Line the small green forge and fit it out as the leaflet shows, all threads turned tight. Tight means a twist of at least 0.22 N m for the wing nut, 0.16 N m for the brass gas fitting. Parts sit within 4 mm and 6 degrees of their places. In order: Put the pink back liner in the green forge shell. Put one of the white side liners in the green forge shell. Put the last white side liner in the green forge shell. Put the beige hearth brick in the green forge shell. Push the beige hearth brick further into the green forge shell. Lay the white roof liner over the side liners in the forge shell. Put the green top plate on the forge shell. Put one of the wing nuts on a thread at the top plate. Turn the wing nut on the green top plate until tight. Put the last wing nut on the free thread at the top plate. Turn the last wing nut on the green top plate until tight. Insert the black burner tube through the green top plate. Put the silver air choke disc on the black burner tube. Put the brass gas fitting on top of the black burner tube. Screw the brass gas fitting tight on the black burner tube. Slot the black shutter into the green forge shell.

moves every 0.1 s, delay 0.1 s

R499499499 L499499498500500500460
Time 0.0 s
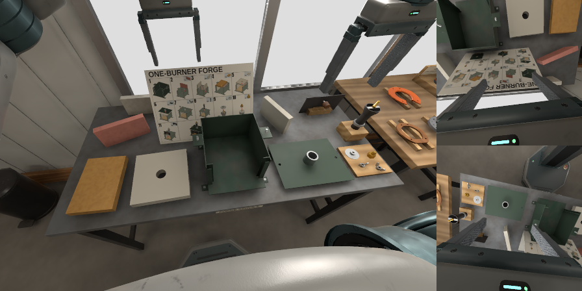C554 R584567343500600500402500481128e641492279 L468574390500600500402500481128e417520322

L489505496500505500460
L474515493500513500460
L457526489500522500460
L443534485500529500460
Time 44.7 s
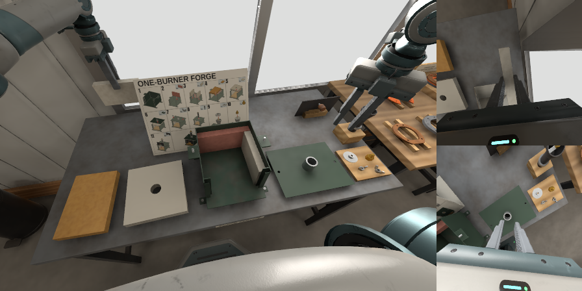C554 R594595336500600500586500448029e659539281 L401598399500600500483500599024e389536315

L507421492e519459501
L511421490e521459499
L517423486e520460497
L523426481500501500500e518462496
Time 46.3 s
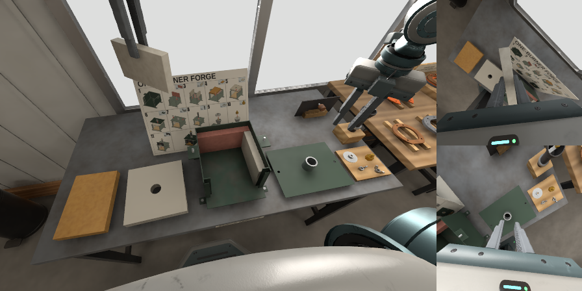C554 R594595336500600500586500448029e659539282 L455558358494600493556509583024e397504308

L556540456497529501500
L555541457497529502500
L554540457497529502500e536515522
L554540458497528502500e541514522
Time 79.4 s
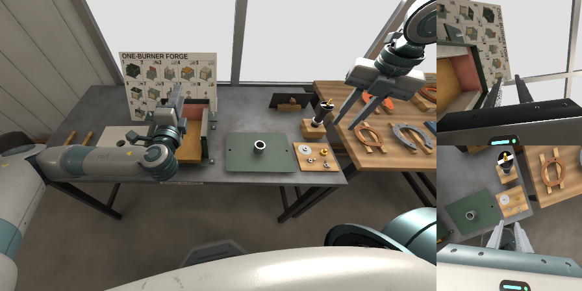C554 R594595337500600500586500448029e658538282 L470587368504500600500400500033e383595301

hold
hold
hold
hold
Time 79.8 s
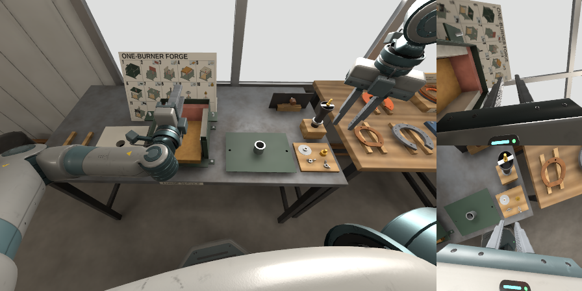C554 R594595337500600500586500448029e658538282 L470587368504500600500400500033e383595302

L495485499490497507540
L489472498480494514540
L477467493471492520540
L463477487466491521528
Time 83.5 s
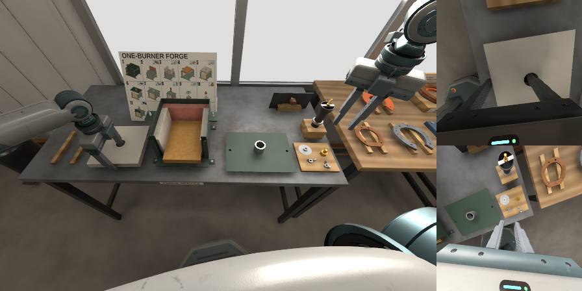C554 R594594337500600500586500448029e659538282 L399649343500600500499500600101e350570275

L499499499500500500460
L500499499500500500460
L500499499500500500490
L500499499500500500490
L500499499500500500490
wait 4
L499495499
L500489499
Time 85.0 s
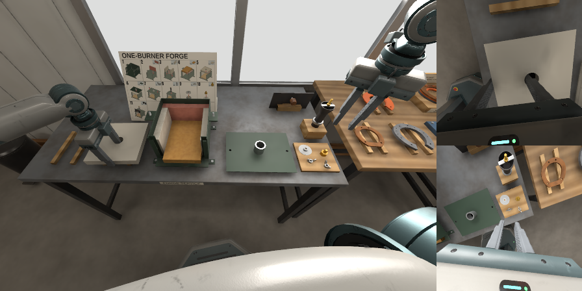C554 R594594336500600500586500448029e659538282 L399639343500600499499501600084e349565275

L506415500501501500500
L509414501e503461510
L513414501
L519415502
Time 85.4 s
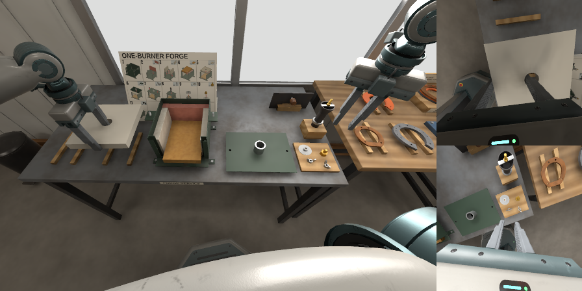C554 R594594336500600500586500448029e659538282 L401611344500600500500500600084e350552278

L530419504e519453525
L541428506500501500500e525445528
L557450509e532447533
L568475511501501500500e538464539
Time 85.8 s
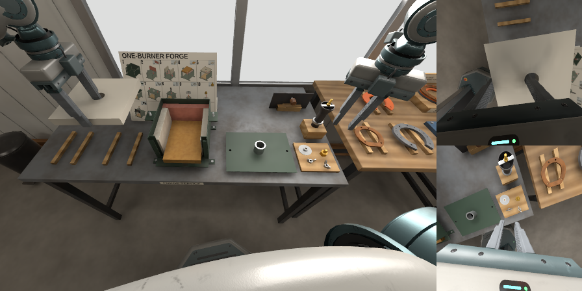C554 R594595337500600500586500448029e659538282 L412586345500600499500501600084e357536287

L574504511e541486543
L574525511e542504544
L570541510e542516543
L567548510501501499500e541523540
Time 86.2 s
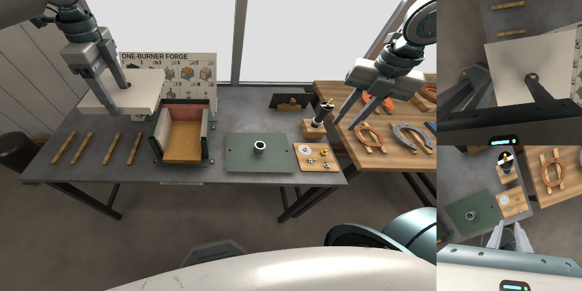C554 R594595336500600500586500448029e659538282 L436587349499600499501501600084e371533302

L563551509e543526538
L558550508e541526533
L550542507
L540533506
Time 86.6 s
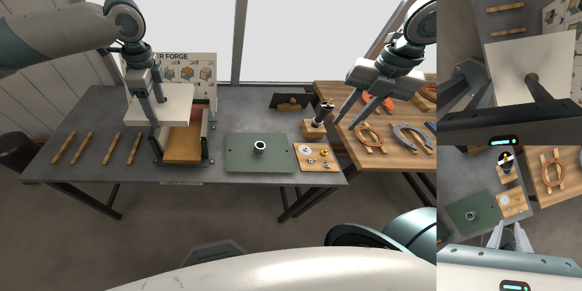C554 R594595336500600500586500448029e659538282 L458604353499600499502501600084e385541313

L525519504
L512509501
hold
hold
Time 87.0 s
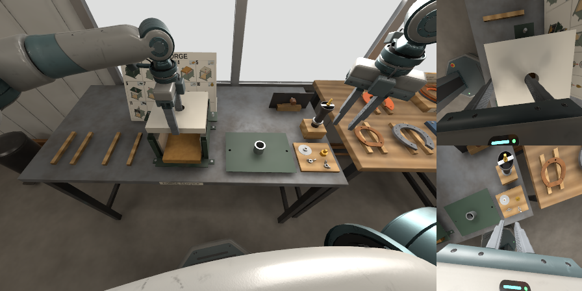C554 R594595336500600500586500448029e658538282 L466611354500600500501501600084e390544316

hold
L499498499501501500500
hold
hold
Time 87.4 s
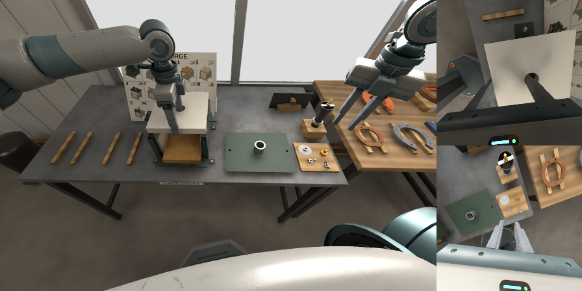C554 R594595336500600500586500448029e658538282 L466611354500600500502500600084e390545316

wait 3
L499498499
hold
hold
L498497497499500502500
L497496496497500504500
L497499496497500504500
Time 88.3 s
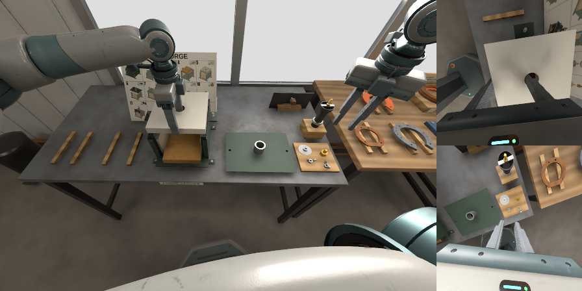C554 R594594336500600500586500448029e659538282 L466611354498600498502502600084e391544317

L498503498
L500504500
L502503502
L502503502502500499500
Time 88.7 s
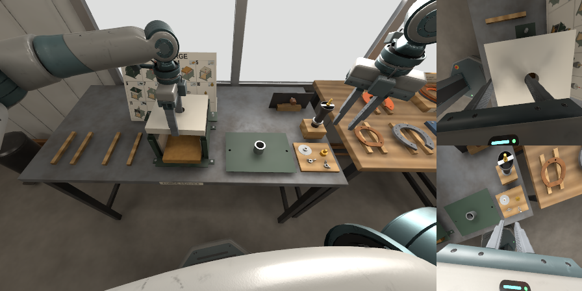C554 R594595336500600500586500448029e659538282 L466613354496600496502504600084e393545318

L501505500503500498500
L500507499504500497500
L499507498504500496500
L498506498
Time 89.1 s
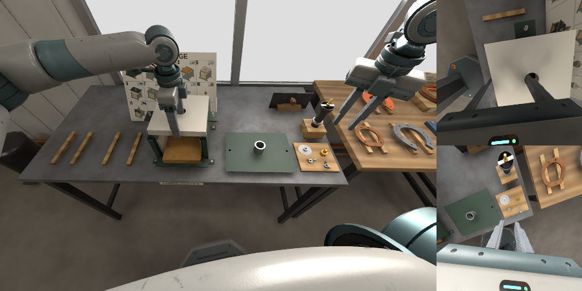C554 R594595336500600500586500448029e658538282 L466615354499600499502501600084e391547317

L498505499
L499503499
L500501499501500500500
hold
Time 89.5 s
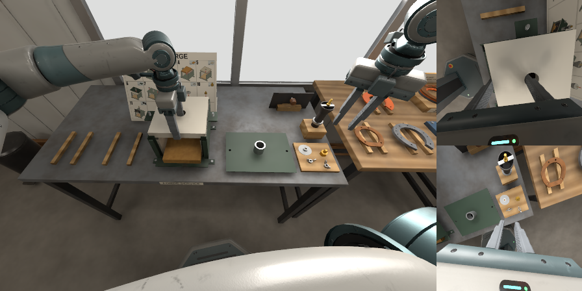C554 R594595336500600500586500448029e659538282 L466617354500600500502500600084e390548316

hold
hold
L499502499
L499505499
L499508499
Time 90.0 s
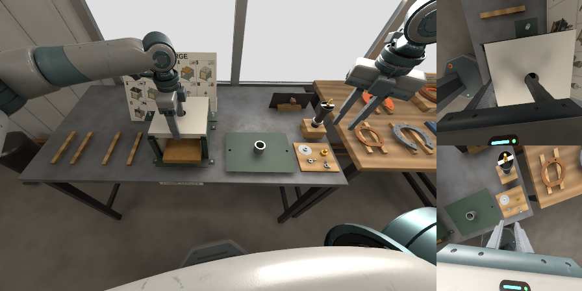C554 R594595336500600500586500448029e659538282 L466618354500600500502500600084e390549317

L499508499
L499505499
hold
hold
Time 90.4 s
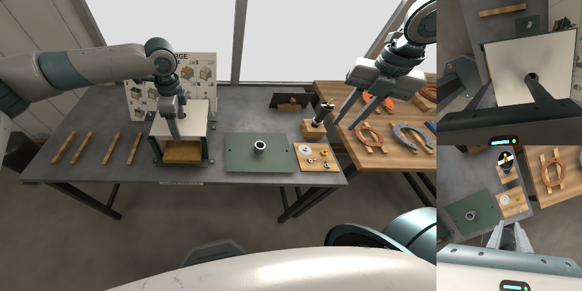C554 R594595336500600500586500448029e659538282 L466620354500600500502500600084e390550317

R491503501500486500533 L500501499501500500512
R483506504500471500500 L500500499
R477509505500460500500 L499493499
R475510506500456500500 L499483499
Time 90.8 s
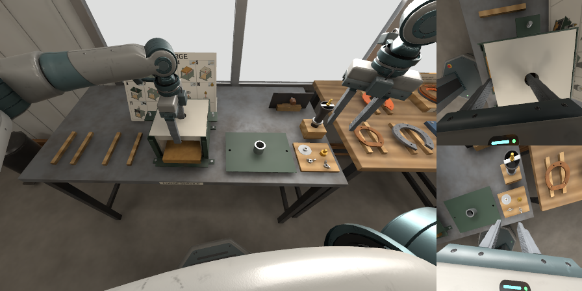C554 R591596337500600500594500466062e657535286 L466621354500600500502500600096e389550317

R475511505500456500500 L499476499
R475511505501456500500 L500472499e502481500
R476511505501456500500 L499469499
R476511506501456500500 L497467497500499500500
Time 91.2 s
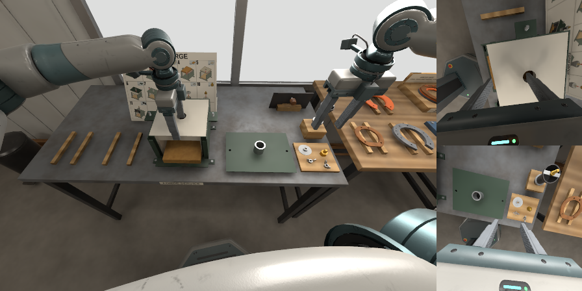C554 R583600340500600500598500517062e652532293 L466613354500600501502499600096e390544316

R476512506500456501500 L484469488500497500500
R475512506500456501500 L467473477500493500500
R475512506500456500500 L450476466500490500500
R475511505501455500500 L439476459499488499500
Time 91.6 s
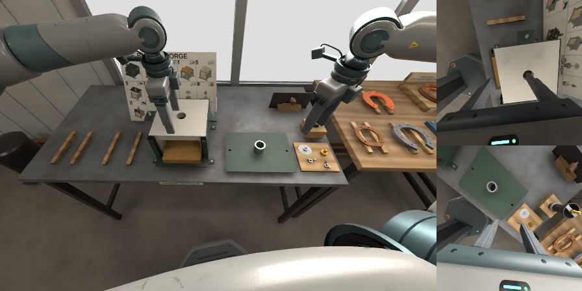C554 R575604342500600499577500564062e647530301 L459603350500600501498499600096e381539310

R476512505501455500500 L433476455499487500500e441490450
R476513506500456501500 L431477453499487500500e441490443
R477513506500456500500 L431479452499487500500e444492438
R477514506500456500500 L431482452499486500500e447495433
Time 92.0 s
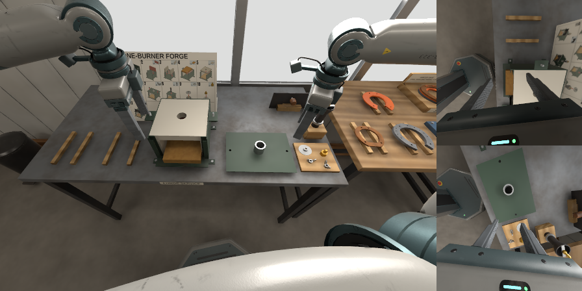C554 R567609344500600500534500594062e642529309 L438596335500600501483499599096e361536292

R477514505501456500500 L430485451499486500500
R477514505500456500500 L429488451499486500500
R478514505500456500500e481502522 L429492450499487500500
R478515506500456500500e480501522 L429496451499487501500
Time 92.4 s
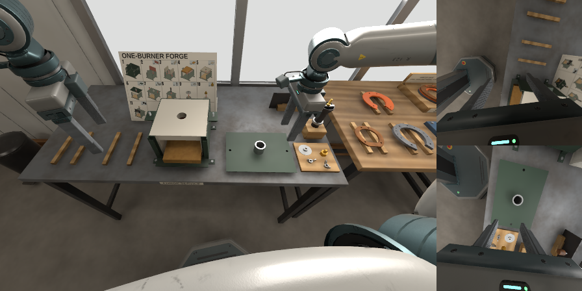C554 R560614347501600500483500599062e636530317 L414591319501600501467499594096e344537266

R478516506500456501500e479502521 L431502453499487501500
R479517505500456501500e480504520 L435507455499487501500
R480517505500455501500e481506519 L445511462499489500500
R481518505501455500500e480507519 L457512469499491500500
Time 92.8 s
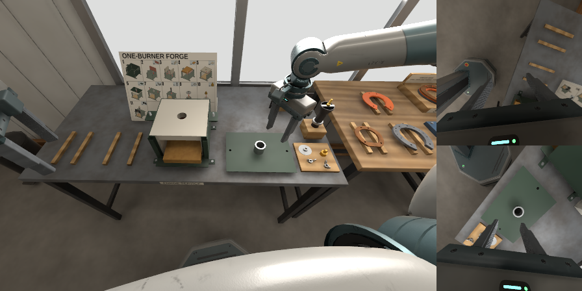C554 R552620349500600499436501577062e629531324 L392592304500600501453500588096e336542239

R483519505501456500500e480509518 L474508481
R484521504501456500500e483509516 L488504491
R488523503500456500500e485511514
R491523502500458500500e487511512 L501499499500500501500
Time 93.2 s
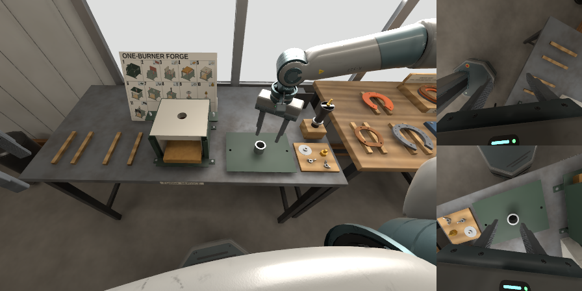C554 R546627351500600500406500534062e623533329 L383595298501600500448500585096e335545230

R495517501500470500500 L501499499
hold
hold
hold
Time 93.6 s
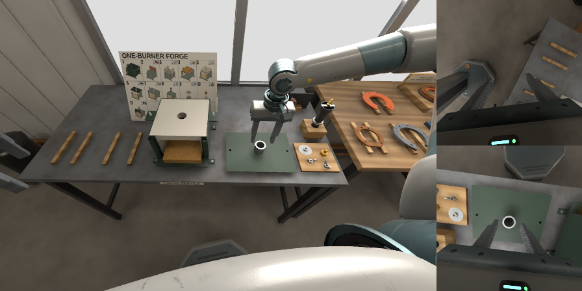C554 R544632351500600500400500502062e621536331 L383594298500600500448500585096e335545230

hold
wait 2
R502499499 L502499499
L502499500
hold
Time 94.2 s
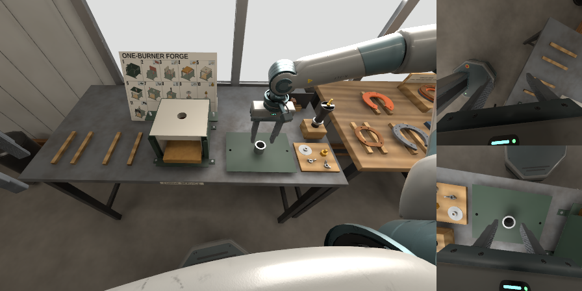C554 R544632351500600500400500502062e622536331 L383595298500600500448500585096e335545230

hold
R501500500 L501499499
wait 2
R501511500
R500522501
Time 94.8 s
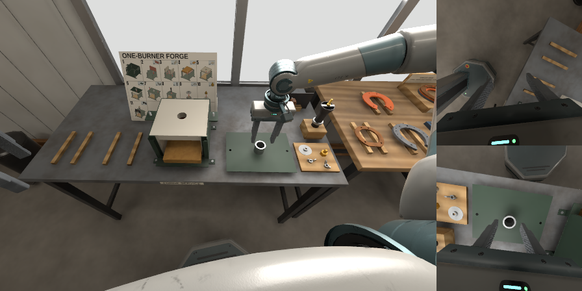C554 R545632351500600500400500502062e622536331 L383595298500600500448500585096e335545231

R500529500
R500529500
R500528500
R501525500
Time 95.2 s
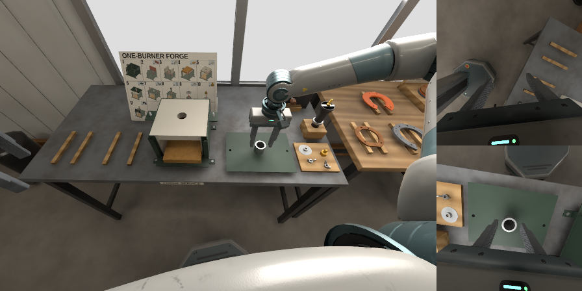C554 R544642352501600500400501502062e620542333 L383595298500600500448500585096e335545230

R501518499
hold
hold
hold
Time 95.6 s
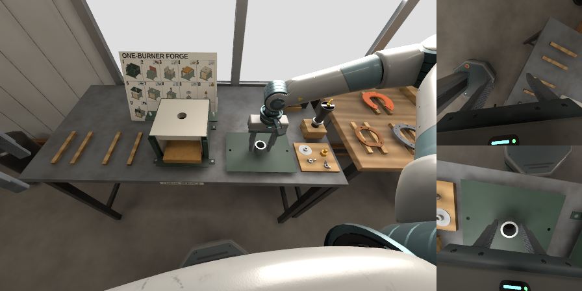C554 R545648352500600500400500502062e619545334 L383594298500600500448500585096e335545230

hold
R500499499500499501460
R500499499500499501460
R500499499500500500460
R501499499500500500490
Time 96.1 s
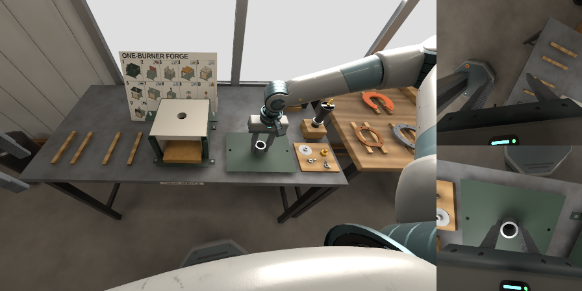C554 R544648352500600500400500502042e620545333 L383595298500600500448500585096e335545230

R501499499500500500490
R501499499500500500490
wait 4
R501496499e498494501
R501489499e499491500
R500472500
R498451500
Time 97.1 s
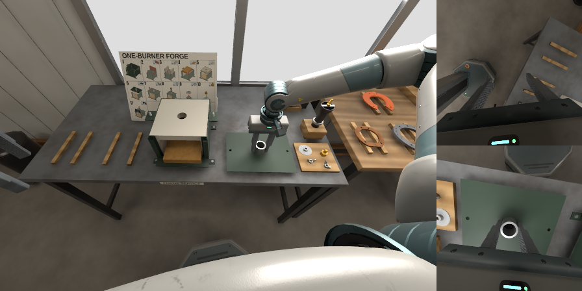C554 R545647351500600499400500502043e620543333 L383595298500600500448500585096e335545230

R496431500
R494416500e504459489
R490410502e500456490
R486410503e494455492
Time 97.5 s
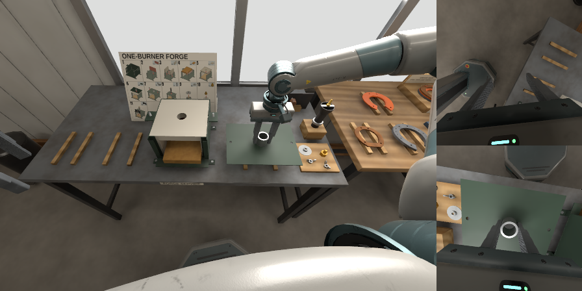C554 R543626352500600499400500502043e621531330 L383595298500600500448500585096e335545230

R481413503e486456496
R476416504e480457499
R467420506e471458503
R457426508e461461508
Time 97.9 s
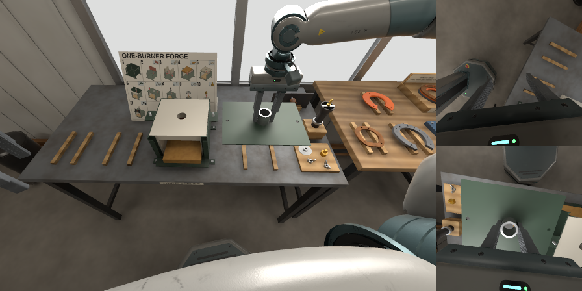C554 R537599353501600499400501502043e616517329 L383595298500600500448500585096e335545230

R445437510e449464513
R436450512e439469517
R428469514e430478521
R424486514e426489522
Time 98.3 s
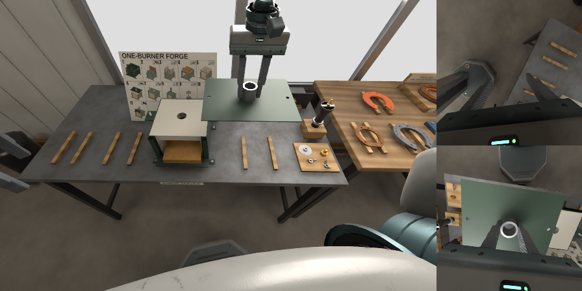C554 R519579357501600499400501502043e597506334 L383595298500600500448500585096e335545230

R423503514e424500523
R425516514e425509521
R429527514e427516519
R433536513e431524517
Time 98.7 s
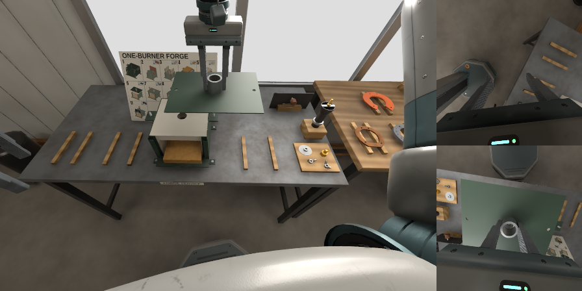C554 R493582362501600499400501502043e572507342 L383595298500600500448500585096e335545230

R440542512e437529514
R448545510e444532512
R462543507e457531509
R475537505e470525506
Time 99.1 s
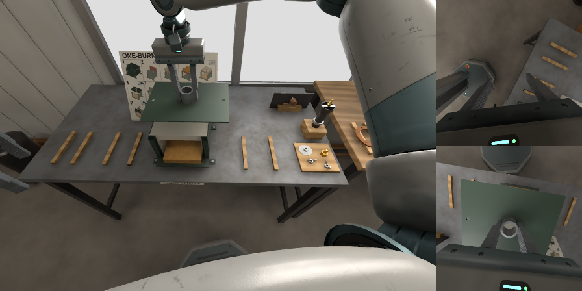C554 R472598367501600499400501502043e553517346 L383595298500600500448500585096e335545230

R489523502e483517504
Re492509502
hold
R502495499
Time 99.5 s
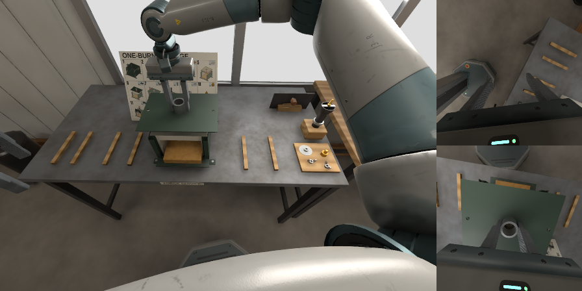C554 R467607368500600500400500502043e549521347 L383595298500600500448500585096e335545230

hold
hold
R502497500
R503499500
R503500500499500500500
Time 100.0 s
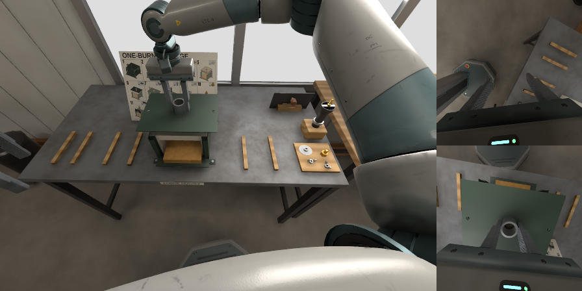C554 R468607368500600500400500502043e549522347 L383595298500600500448500585096e335545230

R502500500
R501500499
R501500499
hold
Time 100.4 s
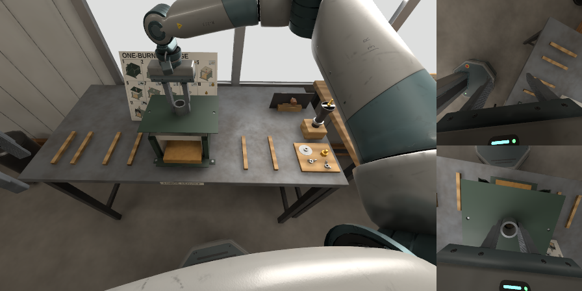C554 R468609368500600499400500502043e549523347 L383595298500600500448500585096e335545230

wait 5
R501494498
hold
hold
hold
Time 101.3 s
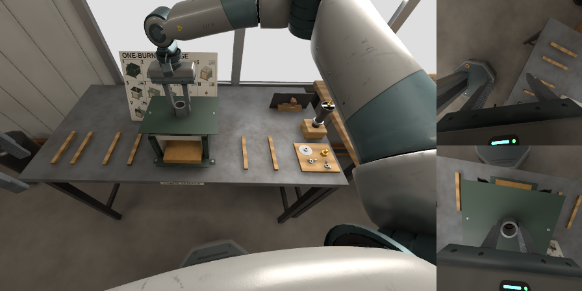C554 R468610368500600499400500502043e549524347 L383595298500600500448500585096e335545230

R501497498
R501500498
R502502498
R502502499
R502500499
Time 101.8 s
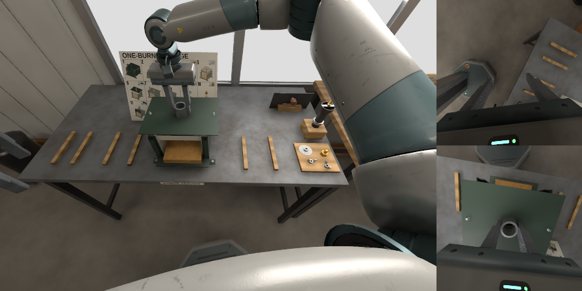C554 R468611368500600499400500502043e549525348 L383595298500600500448500585096e335545230

hold
hold
R501500499500500500519
hold
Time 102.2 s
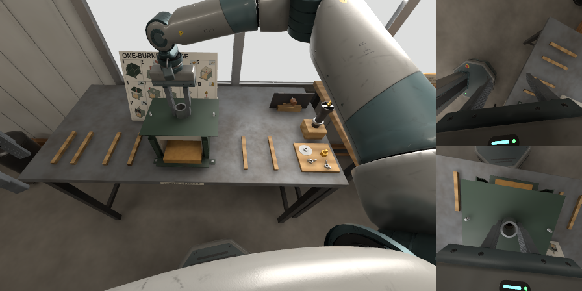C554 R468612368500600499400500502043e549525348 L383595298500600500448500585096e335545230

hold
hold
R501494499
R501482499e500490497
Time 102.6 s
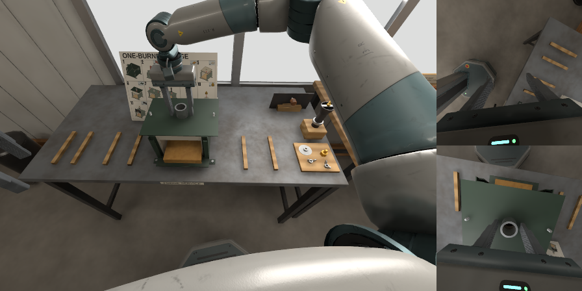C554 R468612368500600499400500502062e548525348 L383595298500600500448500585096e335545231

R501470499e500482495
R502464499
R511466496
R528473493
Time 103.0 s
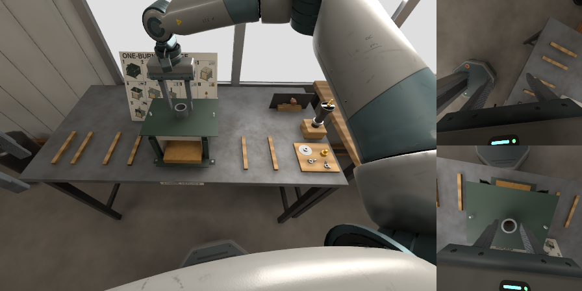C554 R468603368500600499400500502062e550519347 L383595298500600500448500585096e335545231

R548482488500501500500
R565488484
R575494482e573490492
R579501481500501500500e576496489
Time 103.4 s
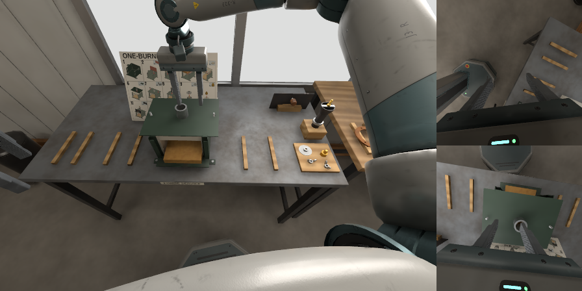C554 R484597365500600499400500503062e569514345 L383595298500600500448500585096e335545230

R580508480500501500500e575501486
R579515480e575506483
R578520480500501500500
R577524481499502499500
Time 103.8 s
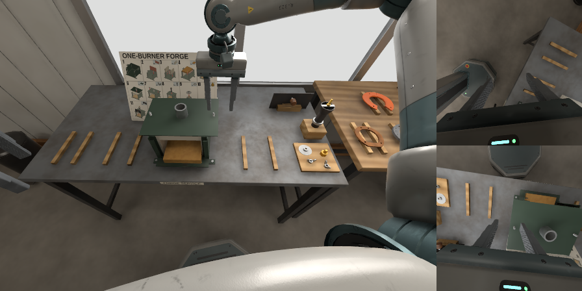C554 R510600358499600500400499503062e595515339 L383595298500600500448500585096e335545230

R576528481
R575531482e564524473
R574533482500501500500e565525467
R573534482
